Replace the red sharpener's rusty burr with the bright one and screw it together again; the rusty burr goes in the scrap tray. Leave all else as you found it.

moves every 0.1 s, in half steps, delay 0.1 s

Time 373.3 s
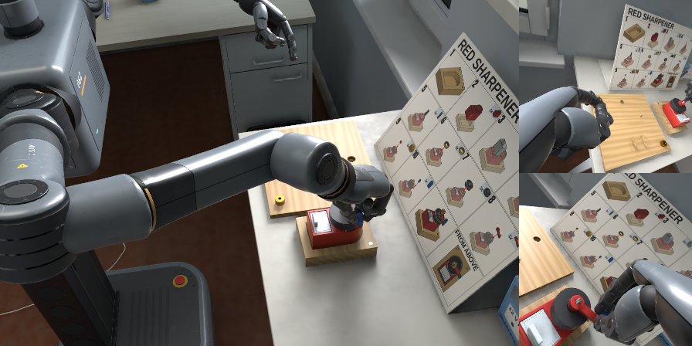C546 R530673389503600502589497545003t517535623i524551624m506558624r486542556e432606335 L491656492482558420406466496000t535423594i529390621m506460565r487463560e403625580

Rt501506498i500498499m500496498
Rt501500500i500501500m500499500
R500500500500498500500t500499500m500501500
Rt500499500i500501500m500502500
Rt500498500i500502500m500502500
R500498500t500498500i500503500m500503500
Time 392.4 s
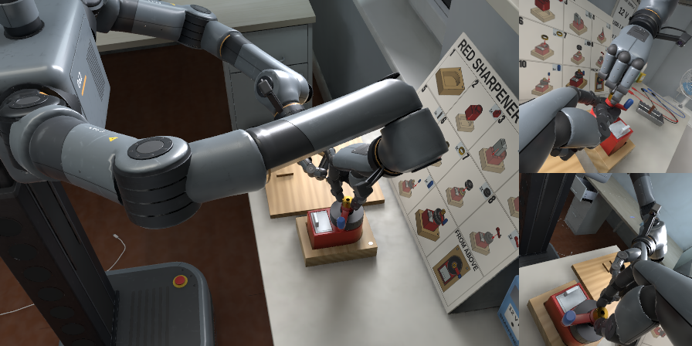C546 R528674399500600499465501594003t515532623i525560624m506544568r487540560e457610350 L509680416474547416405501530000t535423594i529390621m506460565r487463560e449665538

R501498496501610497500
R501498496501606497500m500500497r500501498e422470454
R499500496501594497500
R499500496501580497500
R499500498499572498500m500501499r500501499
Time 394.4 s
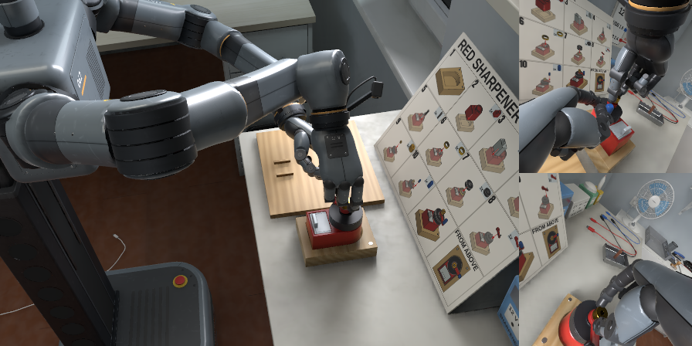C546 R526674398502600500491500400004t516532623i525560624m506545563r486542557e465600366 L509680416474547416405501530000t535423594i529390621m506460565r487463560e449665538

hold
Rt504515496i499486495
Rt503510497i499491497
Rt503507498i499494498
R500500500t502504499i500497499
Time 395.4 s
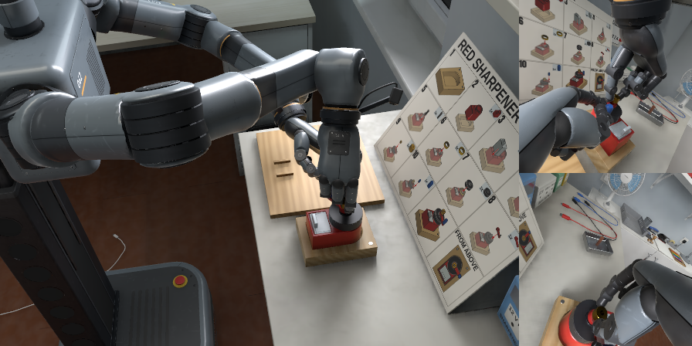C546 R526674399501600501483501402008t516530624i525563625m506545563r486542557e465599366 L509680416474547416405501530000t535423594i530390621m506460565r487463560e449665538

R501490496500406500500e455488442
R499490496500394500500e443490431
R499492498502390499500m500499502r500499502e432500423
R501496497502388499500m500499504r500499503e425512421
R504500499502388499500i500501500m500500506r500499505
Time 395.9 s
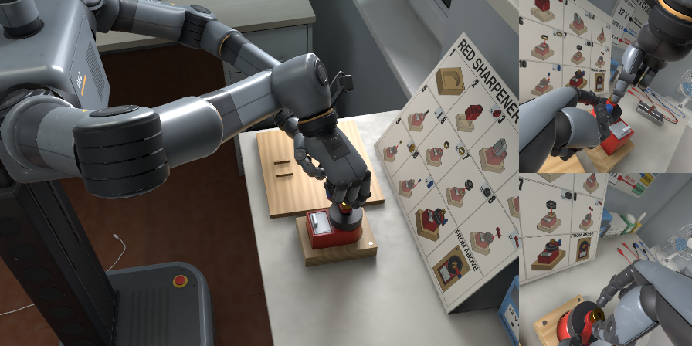C546 R526672398500600501567501426009t516528624i525563625m506544565r487542558e449599348 L509680416474547416405501530000t535423594i530390621m506460565r487463560e449665538

R504500499502388499500m500500506r500499506
R504498499501392497500i500501500m500500506r500499505
R502498499501400497500i500501500m500500505r500499504
R503498501502408499500m500500503
R504498501502418499500r500500502e486494497
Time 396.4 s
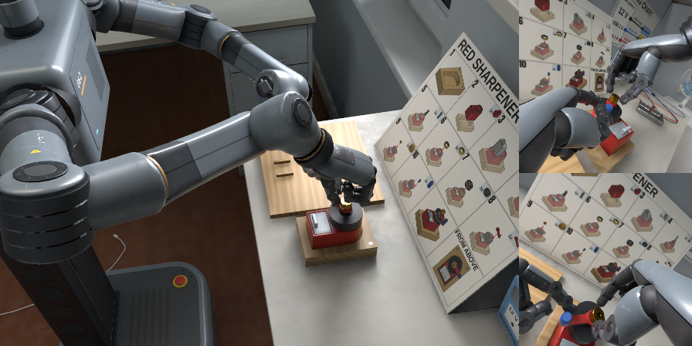C546 R527672397500600500599500516009t516528624i525564625m506544574r487540565e435603337 L509680416474547416405501530000t535423594i530390621m506460565r487463560e449665538

R506498500502426499500
R504498501502430499500
R503500501502430499500
R503500503500428500500e533518509
R502500506500424500500e539532509
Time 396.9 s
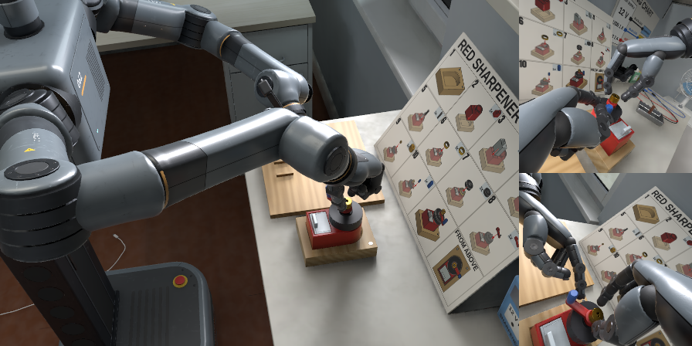C546 R528672398500600500566499575009t516528624i525565625m506544574r487540567e438603339 L509680416474547416405501530000t535423594i530390621m506460565r487463560e449665538

R499500504501412502500e556542518
R499498504500396500500
R499500504500388500500
R499500504498388501500
R498502505499388503500e580528575
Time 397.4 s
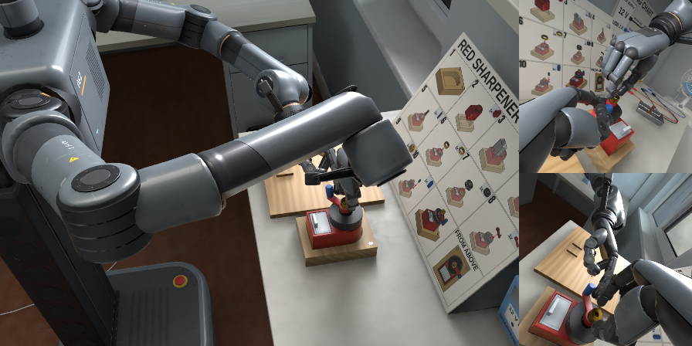C546 R528671399501600501480499598010t516528624i525565625m506544574r487540567e457613349 L509680416474547416405501530000t535423594i530390621m506460565r487463560e449665538

R497502503499386503500
R496504501498388501500e560506583
R494508500496388499500
R496506499496390499500
R495508498496400499500e523492547
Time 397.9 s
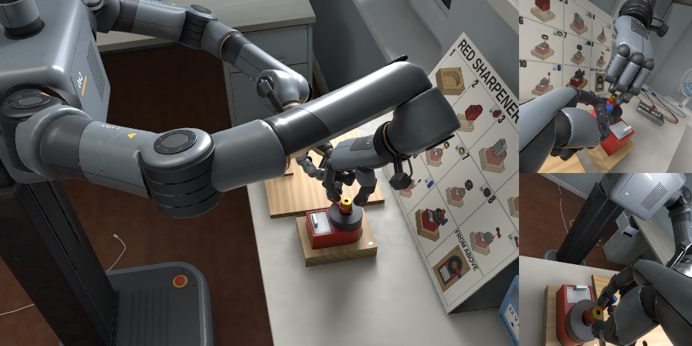C546 R527673400501600502405500532010t516528624i525565625m506544574r487540567e471617367 L509680416474547416405501530000t535423594i530390621m506460565r487463560e449665538

R497506497496438499500e510480528
R499500496496476499500
hold
hold
R499500498498504501500t501503500i500498500
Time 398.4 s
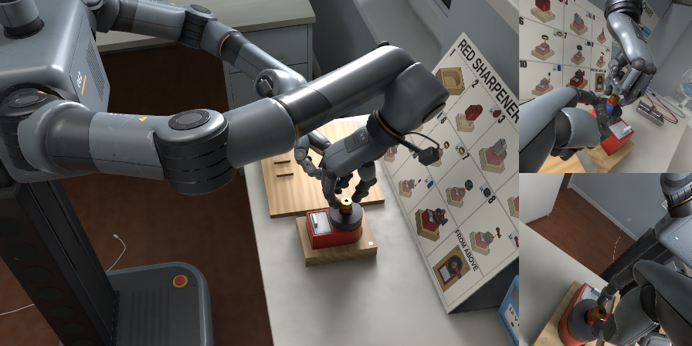C546 R526674400500600501400500494010t516528624i525565625m506544574r487540567e472615371 L509680416474547416405501530000t535423594i530390621m506460565r487463560e449665538

R499500498498506501500t500505500i499495500
Rt500505500
R499500498499508498500t500501500i500499500
R500500500499542498500t501506498i499494498r500500499
R502500499500580500500t502512496i499489496m500500497r500500497
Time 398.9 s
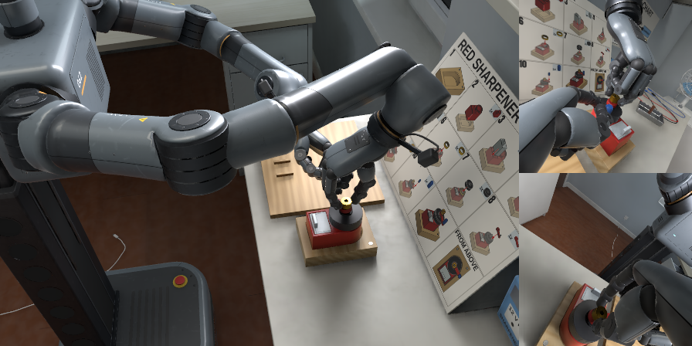C546 R526674399501600500400501503006t516531624i525562625m506544574r487540567e472615369 L509680416474547416405501530000t535423594i530390621m506460565r487463560e449665538

R504500499502600499500t503516495i499485494e475492456
R503498497502608499500m500500497r500500497
R503498497502612499500t503515495i499485494m500500497r500500497e451482430
R503498497502614499500m500500497r500500497
R501498497502612499500m500500497r500500497
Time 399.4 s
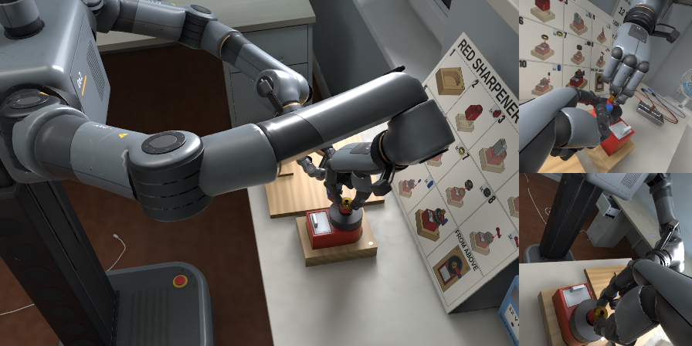C546 R527674399500600499445501584003t515533623i525561624m506544570r487540562e461612354 L509680416474547416405501530000t535423594i530390621m506460565r487463560e449665538

R501498496502612499500e420470431
R501498496502610499500t505515496m500500497r500501497
R501498496501608497500
R499498496501596497500e433474467
R499498496501580497500m500501498r500501499
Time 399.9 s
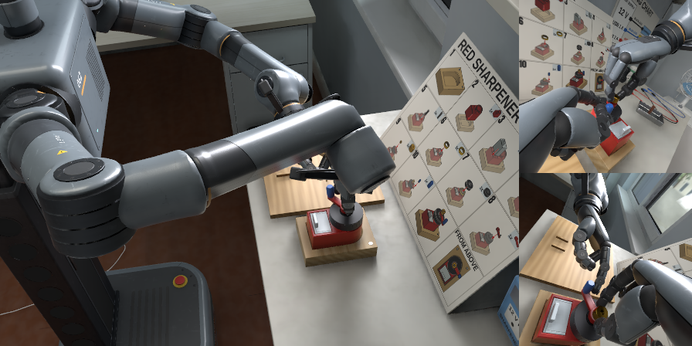C546 R528674398499600500543501590003t516533623i525561624m506544566r487541558e441604340 L509680416474547416405501530000t535423594i530390621m506460565r487463560e449665538

R499500498501572497500
R497500499501570497500
R496498501502570499500
R496498501502570499500
R498500501500576500500
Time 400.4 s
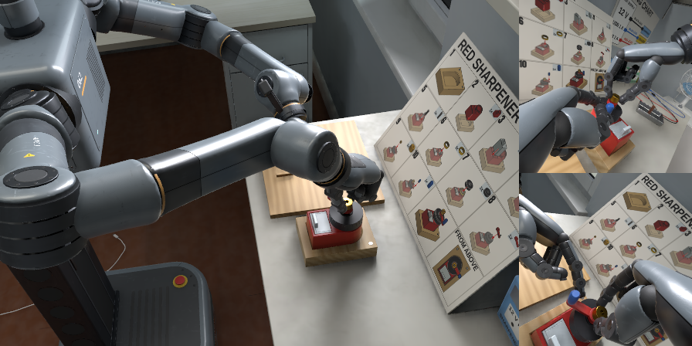C546 R527674397499600501590500543004t516532623i525561624m506545564r487542557e434604336 L509680416474547416405501530000t535423594i530390621m506460565r487463560e449665538

R497500499500586500500
R498500501499594498500e534492517
R498500501499602498500
R498500501500610500500
R496500501500612500500e579484565
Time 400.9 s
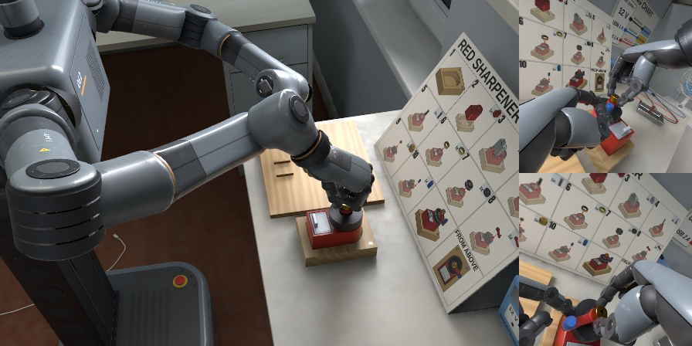C546 R526674397501600502591500459004t516532623i525561624m506545564r487542557e445603343 L509680416474547416405501530000t535423594i530390621m506460565r487463560e449665538

R496500501498612501500
R496500501499612503500e572480582
R497500503499610503500
R499500503499606503500
R497500503499590503500e541504560
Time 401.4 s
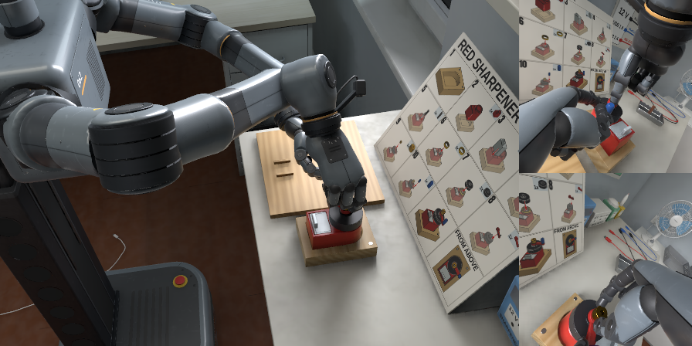C546 R526674398502600501512501401004t516532623i525560624m506545564r487542557e463600362 L509680416474547416405501530000t535423594i530390621m506460565r487463560e449665538

R497500503499550503500
R498500501501516502500
hold
hold
hold
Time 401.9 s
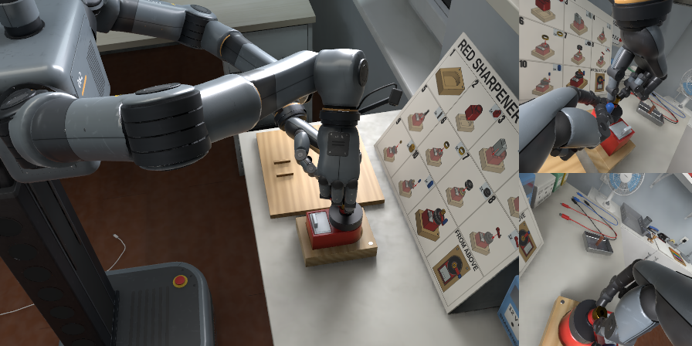C546 R525674398501600501480501402004t516532623i525560624m506545564r487542557e466600366 L509680416474547416405501530000t535423594i530390621m506460565r487463560e449665538

Rt505515496i499487496m500500499r500501499
Rt502507498i499494498
R499498498500498500500t500499500i500500499m500500501r500499500
R499498498500492500500i500501500m500500501r500499501
R499496498500462500500t500499500i500502500
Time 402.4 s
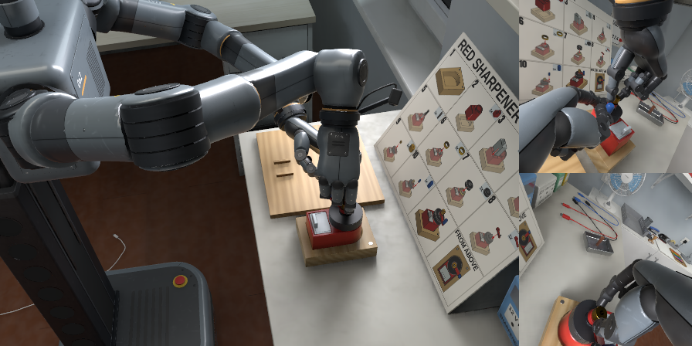C546 R525674398501600501483501402007t516530624i525562624m506545564r487542557e465600366 L509680416474547416405501530000t535423594i530390621m506460565r487463560e449665538

R499494498500428500500t500499500i500502500
R499490496500408500500
R501490496499400498500e444494433
R501494497501396497500i500499500e434500430
R502498499502396499500i500499500
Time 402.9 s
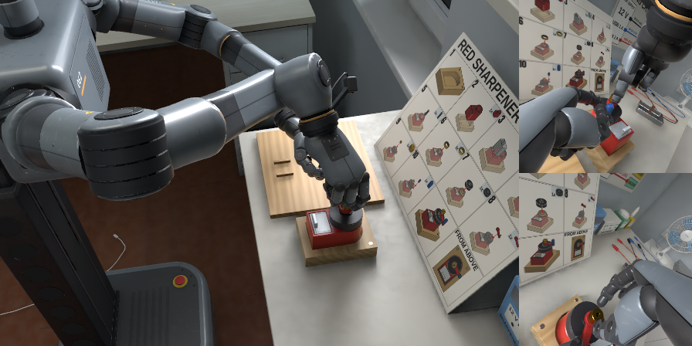C546 R526672397501600501561500420009t516529624i525563624m506545564r487542557e453599351 L509680416474547416405501530000t535423594i530390621m506460565r487463560e449665538

R502498499500394500500t500499500i500500501m500499503r500499503
R504498499502396499500t501499500m500500506r500499505
R504500501502396499500i500501500m500500506r500498506
R503500501502398499500m500500506r500499505e447506470
R503498501502408499500i500501500m500499505r500500504
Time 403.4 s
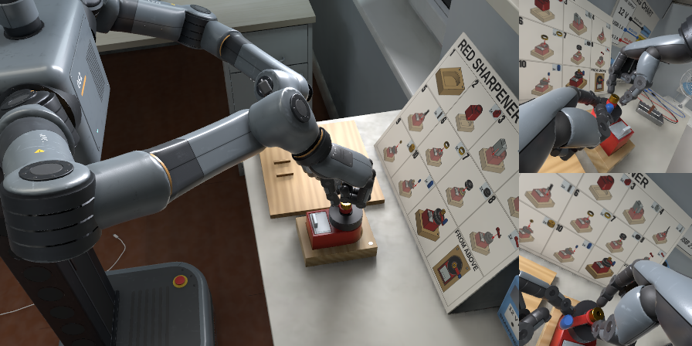C546 R527672397499600500600501506010t517528624i525564625m506545571r487540564e436603338 L509680416474547416405501530000t535423594i530390621m506460565r487463560e449665538

R504496501504420499500
R504498501502424499500
R504500501502428499500
R503500501500430500500
R503498503500424500500e532508512
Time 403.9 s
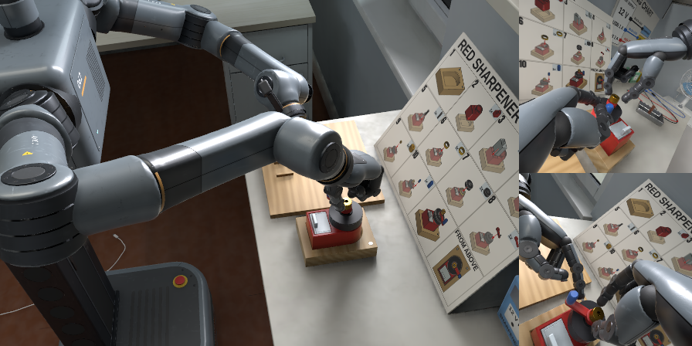C546 R527672397500600500572500570010t517528624i525565625m506544575r487540566e436603338 L509680416474547416405501530000t535423594i530390621m506460565r487463560e449665538

R502498506500416500500
R499500504500410500500r500500501
R499500504501404502500
R499500504501398502500
R499500504500396500500
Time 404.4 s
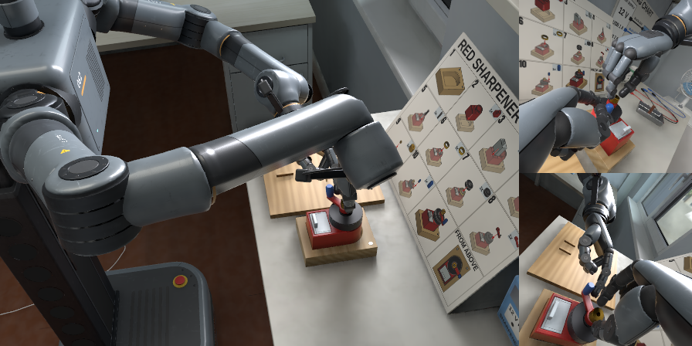C546 R527672398501600501494499600010t517528624i525565625m506544575r487540567e452608346 L509680416474547416405501530000t535423594i530390621m506460565r487463560e449665538

R499500503498396501500
R497502503496396501500e569520573
R494504502496394501500
R496504501496394501500e548508574
R496508499496396501500
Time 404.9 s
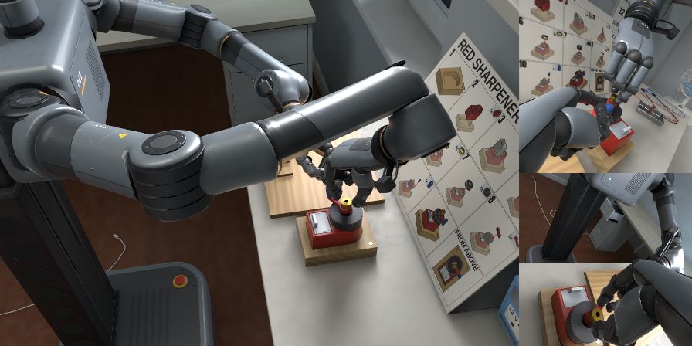C546 R527672400501600501414500550010t517528624i525565625m506544575r487540567e468614363 L509680416474547416405501530000t535423594i530390621m506460565r487463560e449665538

R496508499496402499500e526504548
R495508498496412499500e516500532
R497504497496444501500
hold
hold
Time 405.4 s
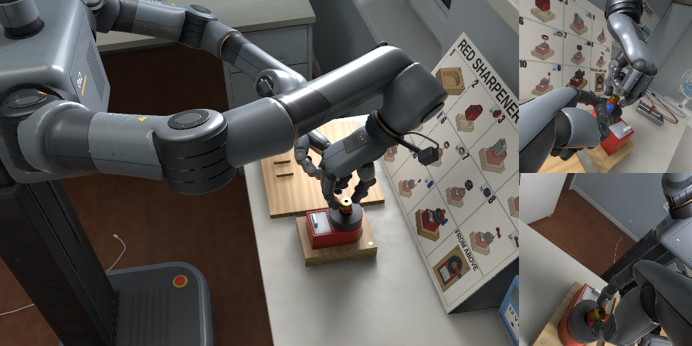C546 R526674400500600501400500491010t517528624i525565625m506544575r487540567e472614371 L509680416474547416405501530000t535423594i530390621m506460565r487463560e449665538

hold
R500498500499500498500
R500498500
Rt500506500i499494500
R501500497500504500500
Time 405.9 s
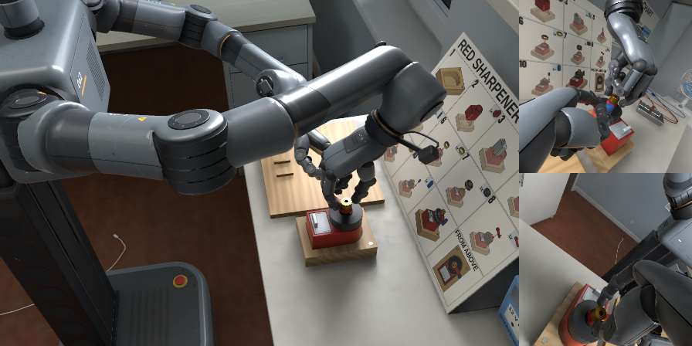C546 R526674399501600500400501491008t517529624i525563625m506544575r487540567e472614371 L509680416474547416405501530000t535423594i530390621m506460565r487463560e449665538

R501500497500506500500t500503500i499494500
Rt501504498i500495498
R500500500500524500500t502510497i499490496m500500498r500500497
R503500501500562500500t503517495i499485494m500500497
R504500501500590500500t503517495i499485494m500500497r500500497e482496468
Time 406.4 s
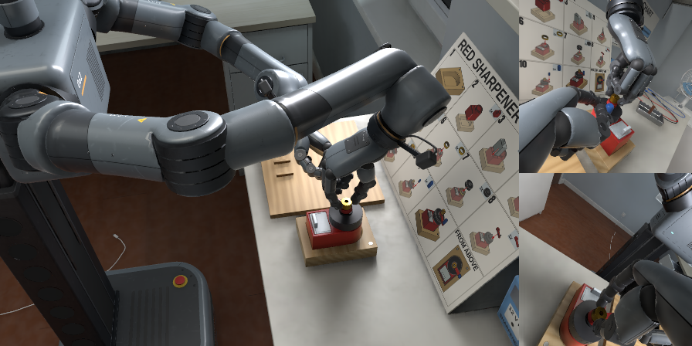C546 R526674399501600500401501515004t515532623i525560625m506544573r487540565e471615369 L509680416474547416405501530000t535423594i530390621m506460565r487463560e449665538

R504500499500604500500i499484494m500500497r500500497
R503498497502612499500m500500497r500500497e457484435
R503498497502612499500m500500497r500500497
R501498497502612499500m500500497r500500497
R501498497502614499500e425470427
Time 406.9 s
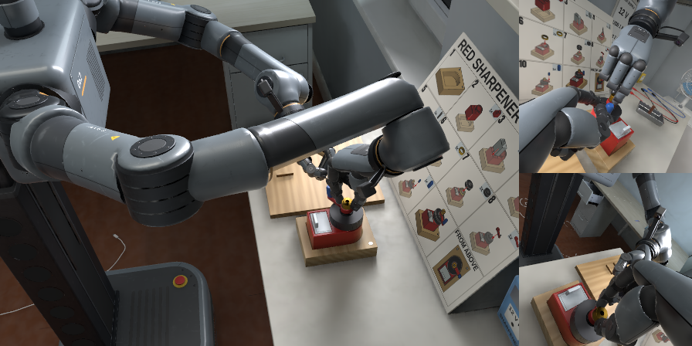C546 R527674399500600499461501592003t514532623i525560625m506544568r487541560e459611352 L509680416474547416405501530000t535423594i530390621m506460565r487463560e449665538

R501498496502614499500t505516495m500500497r500501497
R500500494501612497500
R501500496501602497500
R499500496501588497500m500501498r500501499e441476472
R499500496501576497500
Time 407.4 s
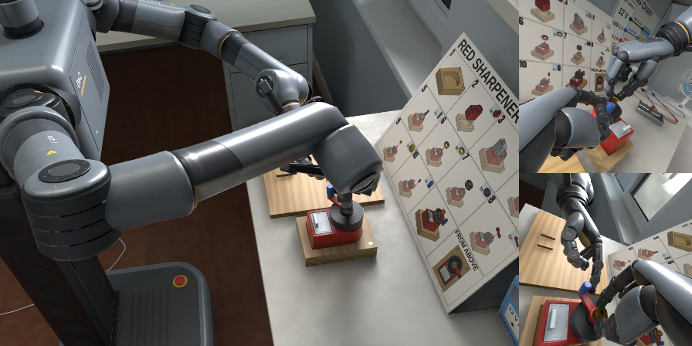C546 R528674398499600500554501584003t515532623i525560625m506544565r487542557e440604340 L509680416474547416405501530000t535423594i530390621m506460565r487463560e449665538

R497500499502572499500
R497500499500572500500
R497500499499572498500
R496500499501574497500
R496500499502582499500t506515496r500501500
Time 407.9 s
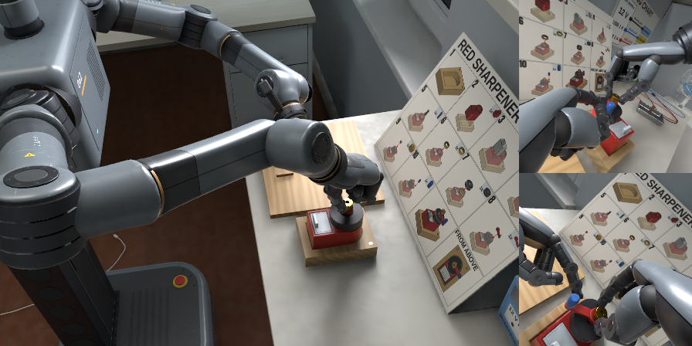C546 R527674397500600501595500531004t515532623i525560625m506545564r486542557e434604337 L509680416474547416405501530000t535423594i530390621m506460565r487463560e449665538

R497500499500588500500
R498500501500596500500e547488530
R496500501500606500500
R496500501498612501500
R496500501498612501500e581486571
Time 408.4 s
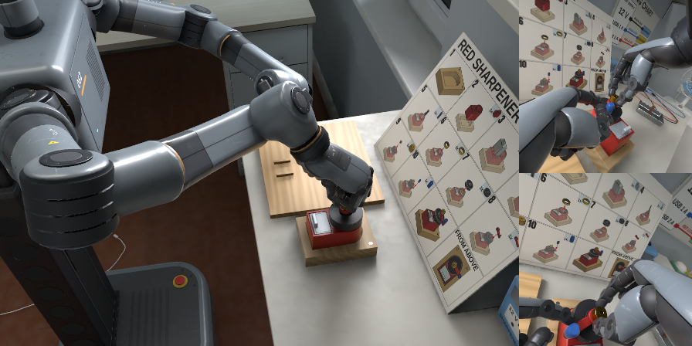C546 R526674397501600502581501442004t516532624i525560625m506545564r486543557e447602345 L509680416474547416405501530000t535423594i530390621m506460565r487463560e449665538

R497500503498612501500
R497500503499612503500e569482584
R497500503499608503500
R497500503499600503500
R497500503501566502500
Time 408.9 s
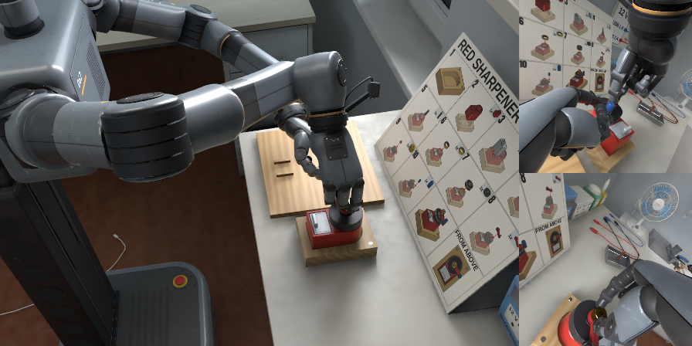C546 R525674398502600501495501400004t516532624i525560625m506545564r486543557e464600364 L509680416474547416405501530000t535423594i530390621m506460565r487463560e449665538

R499500503501526502500
hold
hold
R500500500500500500500
Rt503511497i499490496e499494504
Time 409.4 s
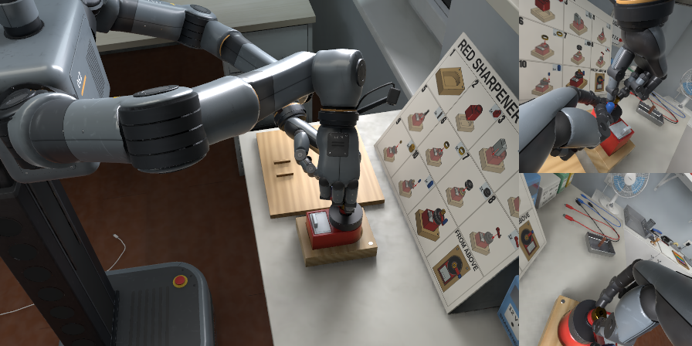C546 R525674398501600501483501401004t516532624i525560625m506545564r486543557e465600366 L509680416474547416405501530000t535423594i530390621m506460565r487463560e449665538

Rt501503499i500498499
R497500499500498500500t500499500i500501500
Rt500499500i500501500
R499498498500488500500t500498500i500502500
R501496497500452500500t500498500i500502500
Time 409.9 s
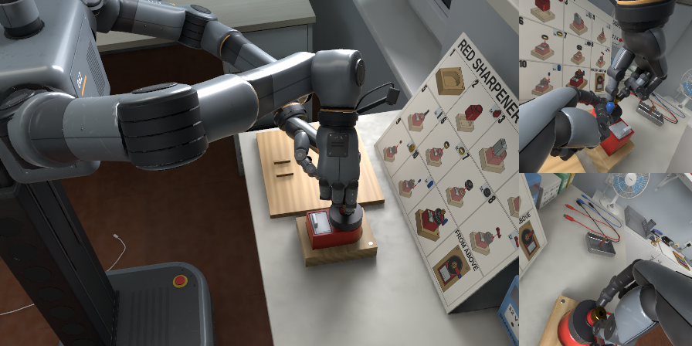C546 R525674398501600501487501401008t516529624i525562625m506545564r486543557e465599365 L509680416474547416405501530000t535423594i530390621m506460565r487463560e449665538

R501492497500416500500t500497500i500503500
R501490496500398500500i500502500e446492434
R501492496502392499500t501500500m500500502r500499501e435498426
R501494497502388499500m500499505r500499505e425506423
R502498499502388499500m500498507r500499505
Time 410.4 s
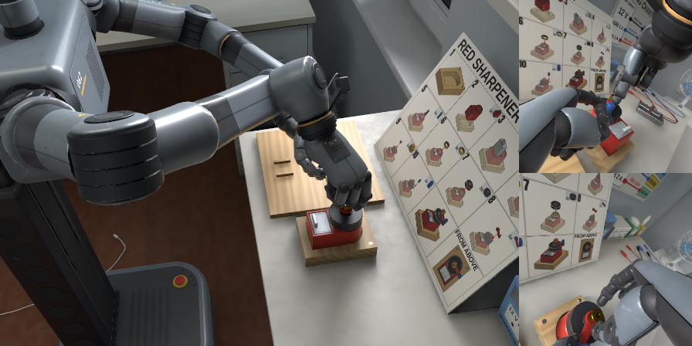C546 R526672397500600501571501430011t516527624i525565625m506544566r487542558e450599349 L509680416474547416405501530000t535423594i530390621m506460565r487463560e449665538

R503500501501388497500m500499507r500499505
R502500499501390497500t500501500m500500506r500499505
R502498499502400499500r500499504
R504496501502408499500r500499503
R504498501502416499500
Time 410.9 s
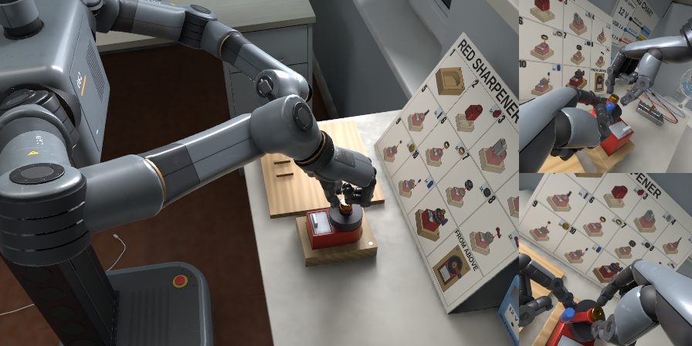C546 R527672397499600500598501519010t517528624i525565625m506543574r487541566e435603337 L509680416474547416405501530000t535423594i530390621m506460565r487463560e449665538

R504498501502422499500e496492501
R504498501502428499500
R505498502502428499500
R503500503500426500500
R501500504500426500500
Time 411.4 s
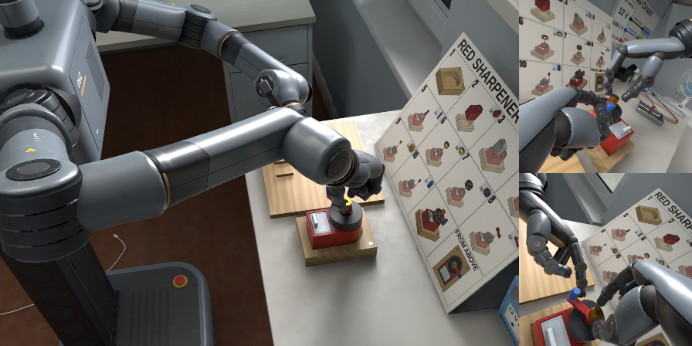C546 R528672397500600500562500578010t517528624i525565625m506543574r487540567e438602339 L509680416474547416405501530000t535423594i530390621m506460565r487463560e449665538

R499500504500416500500
R499500504500400500500
R499500504501390502500e580524552
R499500504499388503500
R499500504498388501500e579524571
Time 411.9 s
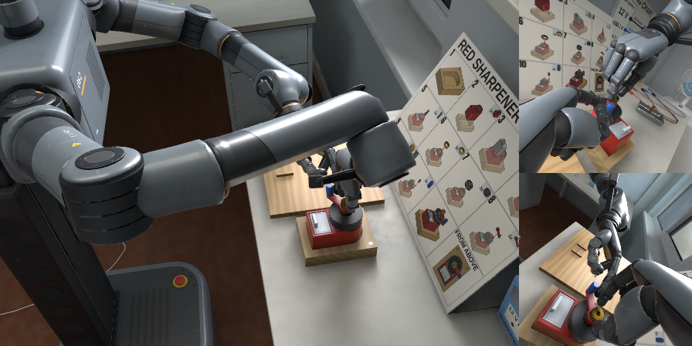C546 R528672399501600500475500597010t517528624i525565625m506543574r487540567e456608350 L509680416474547416405501530000t535423594i530390621m506460565r487463560e449665538

R497502503498388501500
R494502502498388501500e562518577
R494508500496388501500
R496508499496390501500
R495510498496396501500e525508546
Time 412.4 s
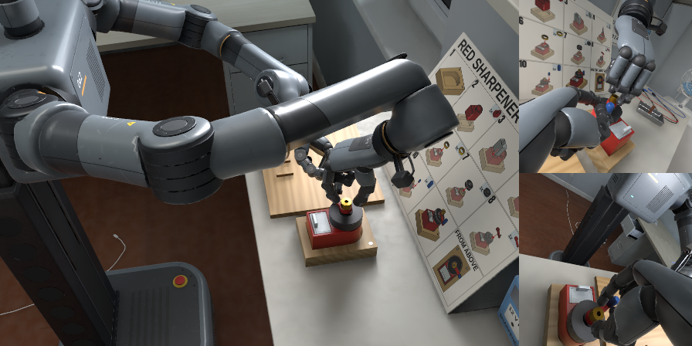C546 R526673400501600502404501528010t517528624i525565625m506543574r487540567e470613367 L509680416474547416405501530000t535423594i530390621m506460565r487463560e449665538

R497506497496426499500
R497502499496466499500
hold
hold
R501500497
